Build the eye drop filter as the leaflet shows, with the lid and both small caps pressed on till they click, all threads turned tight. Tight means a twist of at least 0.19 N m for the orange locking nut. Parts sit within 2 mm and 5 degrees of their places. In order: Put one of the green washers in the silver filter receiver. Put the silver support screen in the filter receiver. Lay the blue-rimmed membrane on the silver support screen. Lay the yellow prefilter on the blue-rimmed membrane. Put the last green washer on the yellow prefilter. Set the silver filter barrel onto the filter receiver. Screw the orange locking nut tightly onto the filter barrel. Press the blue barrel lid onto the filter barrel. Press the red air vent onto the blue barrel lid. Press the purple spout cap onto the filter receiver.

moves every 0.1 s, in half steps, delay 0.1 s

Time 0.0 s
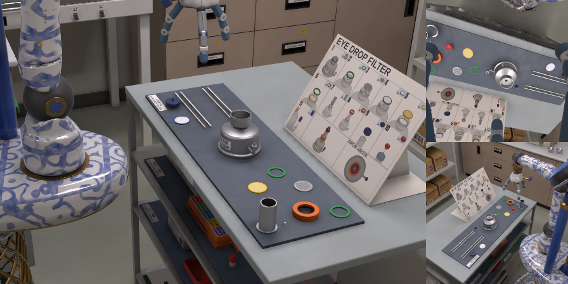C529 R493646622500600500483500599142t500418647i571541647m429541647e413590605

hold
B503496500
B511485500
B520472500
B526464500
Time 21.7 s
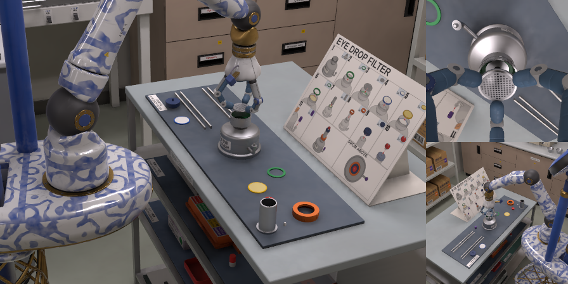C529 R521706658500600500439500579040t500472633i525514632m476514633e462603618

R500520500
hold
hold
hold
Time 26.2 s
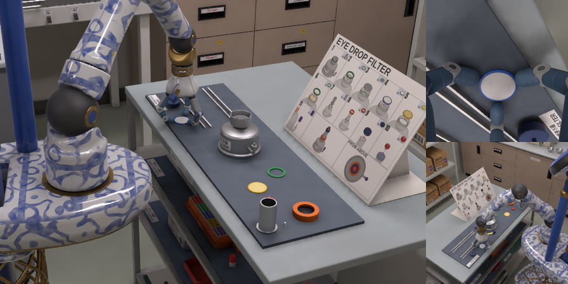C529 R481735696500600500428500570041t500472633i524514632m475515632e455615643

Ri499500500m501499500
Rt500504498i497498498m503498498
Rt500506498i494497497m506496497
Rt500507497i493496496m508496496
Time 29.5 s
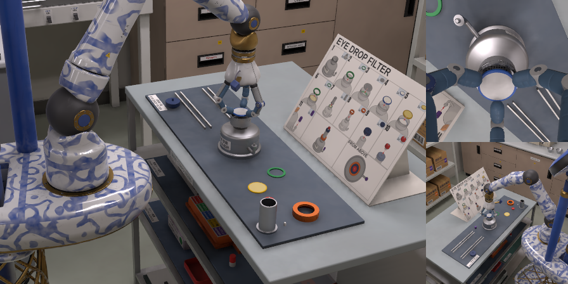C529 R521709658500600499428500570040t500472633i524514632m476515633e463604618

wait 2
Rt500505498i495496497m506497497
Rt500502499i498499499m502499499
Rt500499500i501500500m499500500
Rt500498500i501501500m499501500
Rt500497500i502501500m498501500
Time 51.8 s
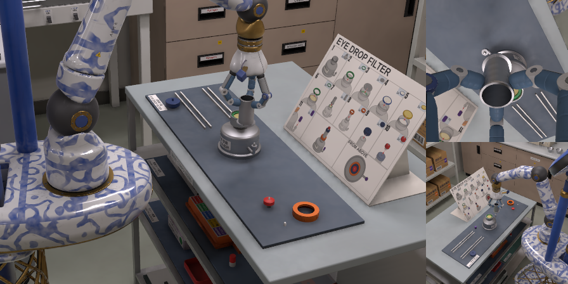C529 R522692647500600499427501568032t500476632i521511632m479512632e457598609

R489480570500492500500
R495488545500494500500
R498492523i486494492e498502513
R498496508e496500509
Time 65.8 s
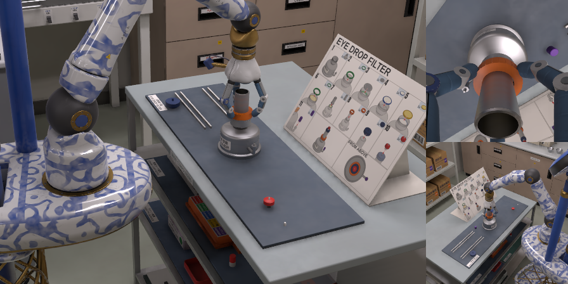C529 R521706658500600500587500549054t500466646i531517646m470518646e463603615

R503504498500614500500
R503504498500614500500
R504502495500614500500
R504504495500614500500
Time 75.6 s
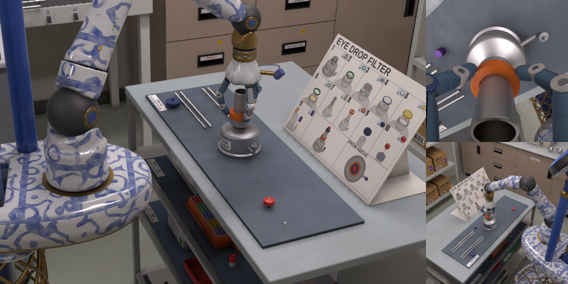C529 R521707658500600500421500439054t500465646i527518646m466517647e454607632

R500498500499524498500
hold
R502498499500500500500
hold
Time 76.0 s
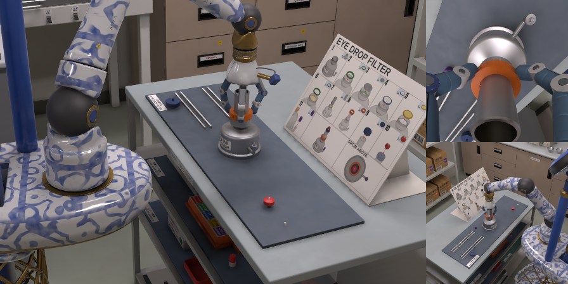C529 R521707658500600500411500455054t500466646i527518646m467518647e453607633

Rt500508498i491494497m512493497
R502498499500498500500t500503499i497498499m504497499
R502498499500496500500t500499500i501500500m499500500
R501498497500492500500t500498500i501500500m499500500
R499498498500484500500t500498500i502500500m499501500
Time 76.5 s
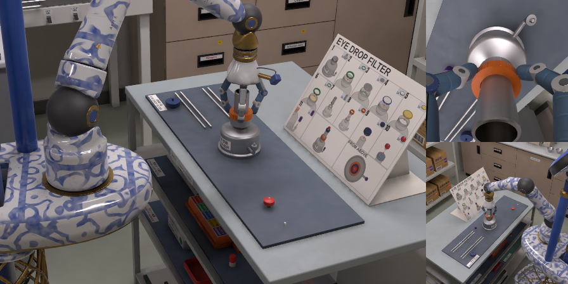C529 R521707658499600500412499453057t500465646i528519646m465519647e453607633

R500500500500450500500t500497500i502501500m499501500
R498500501500412500500i502502500m499501500
R500500500499392498500i502501500
R500498500501388497500t500499500i503501500m501500500
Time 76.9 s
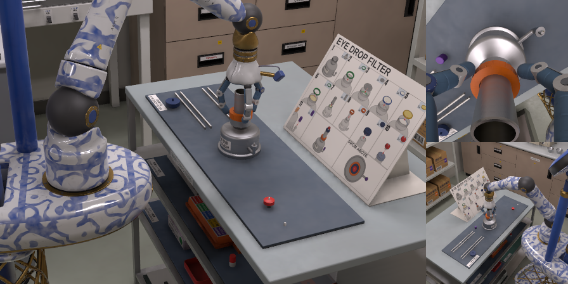C529 R521707658499600500441499419062t500461646i530520646m464520647e455606630

R500498500500390500500t500499500i503501500
R500498500500390500500
R500500500500390500500
R499500498500390500500i501500500
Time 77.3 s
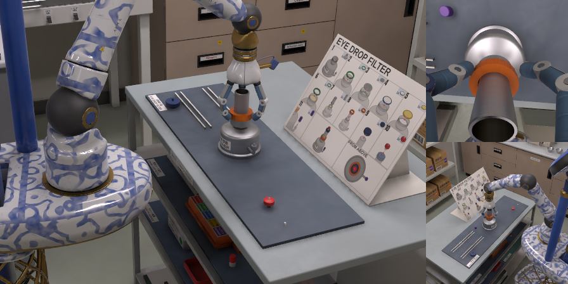C529 R521707658500600500519500402064t500460647i533521646m464520647e458604625

R500500500500390500500
R500498500500390500500
R500498500500390500500
R499500498500388500500
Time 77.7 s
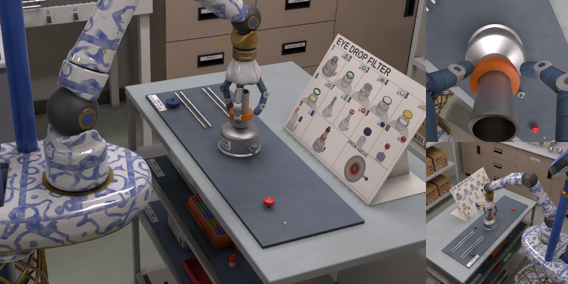C529 R521707658500600500590500456064t500460647i534521646m465520647e460604621

R500500500500390500500
R500500500500390500500
R500500500500390500500m501500500
R500500500500390500500
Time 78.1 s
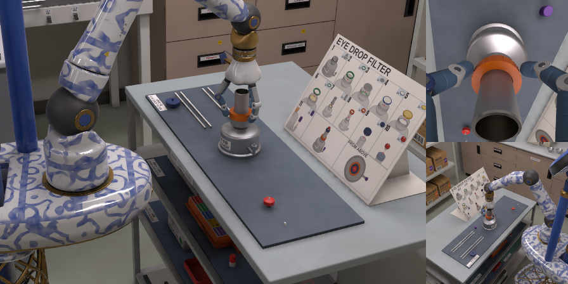C529 R521707658500600500597500525064t500460647i534521646m465520647e463603617

R500500500500390500500
R500500500500390500500
R500500500499390498500i500499500
R500498500499390498500
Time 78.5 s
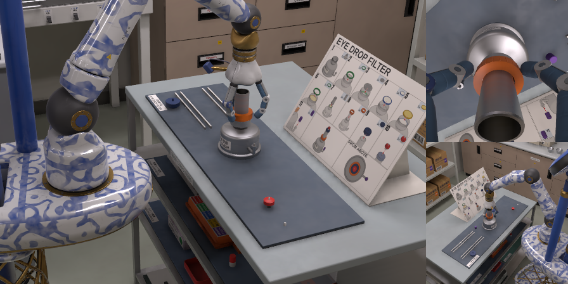C529 R521707658500600501548499588064t500460647i534521646m465520647e465603613

R500500500498388501500i500499500
R500500500498390501500
R500500500500390500500
R497498499500390500500
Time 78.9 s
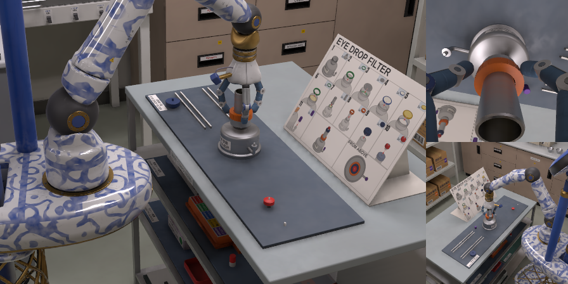C529 R521707658500600500468500595064t500460647i535520646m465520647e469604609

R500500500500388500500
R500500500500390500500
R500500500500390500500e510504486
R500500500500390500500
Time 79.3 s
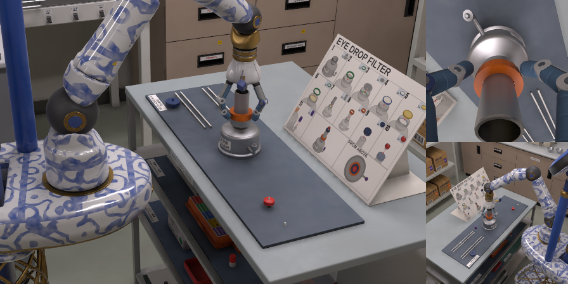C529 R521707658499600500409499542064t500460647i535520646m465520647e472605605

R498500501500390500500
R499500498499390498500
R499500498499390498500
R500500500500396500500
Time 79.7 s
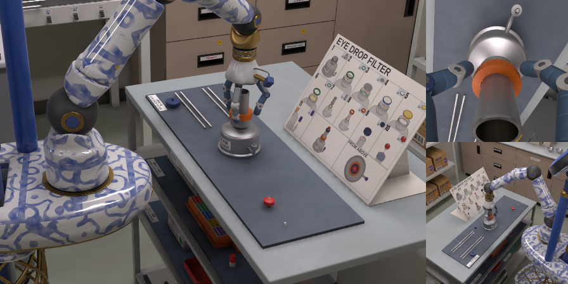C529 R521707658500600500407500462064t500460647i535520646m465520647e475607601

R500500500500434500500e519512481
R500500500500476500500
hold
hold
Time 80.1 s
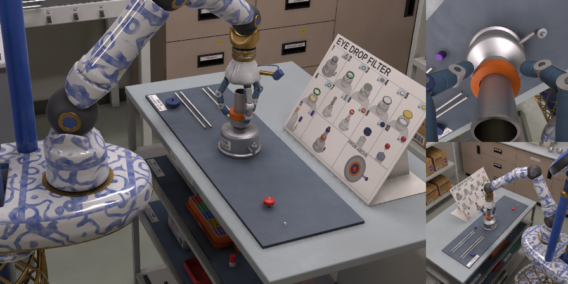C529 R521707658500600500429500429064t500460647i535520646m465520647e477608599

R500500500500502500500t500503500i498499500m503498500
R500498500500504500500t500505500i496498500m505497500
R500498500500506500500t500505500i496498500
R500500500500506500500t500502500i496498500m501500499
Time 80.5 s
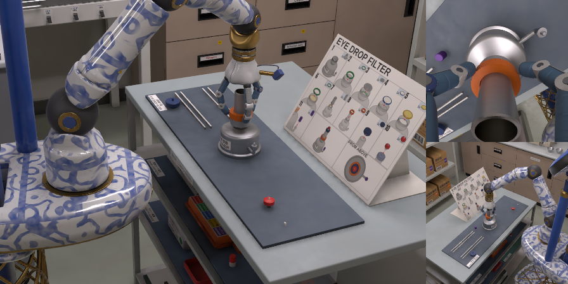C529 R521707658500600500428500431058t500463647i532518646m468519647e477608599

R500500500500508500500t500499500i496498500
R500500500500520500500t500501500i499500500m502498499
R500500500500556500500t500506499i495497499m508495499
R502500499500592500500t500511498i489495497m513492497
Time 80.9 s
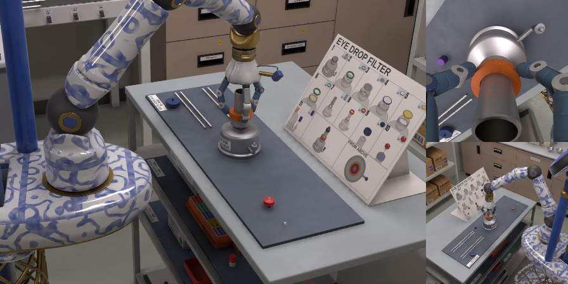C529 R521707658500600500415500447056t500464647i531517647m468519647e476607600

R500498500500608500500t500512496i485492495m515490495
R501498497502612499500
R502498499502614499500
R502498499500614500500t500510497i486493495
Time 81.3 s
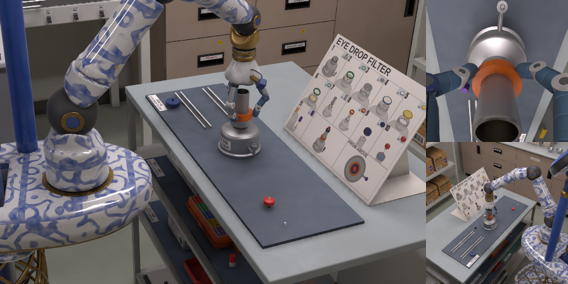C529 R521707658500600500403500526054t500466646i530517646m469519647e472605604

R502498499500612500500m515489495
R502498499500612500500
R502498499500614500500
R502498499500614500500
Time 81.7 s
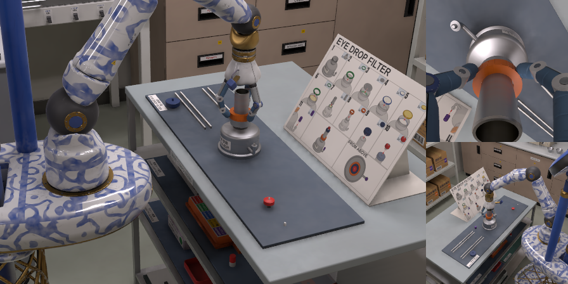C529 R521707658499600500454500589054t500466646i530517646m469519647e469604609

R503498498502614499500
R503498498500612500500
R503498498500612500500
R503498498500614500500i484494495m513489495
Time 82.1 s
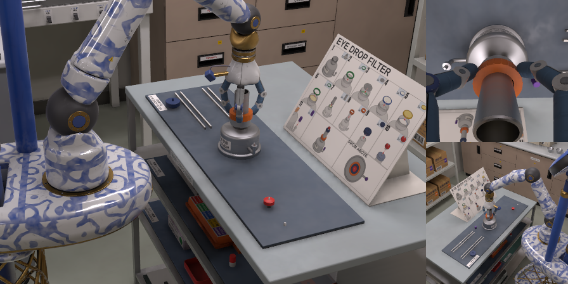C529 R521707658500600501535500594054t500466646i531517646m470519647e466604612

R503498498500614500500
R503498498500614500500
R502498496500612500500i482495495m512490496
R502498496500612500500
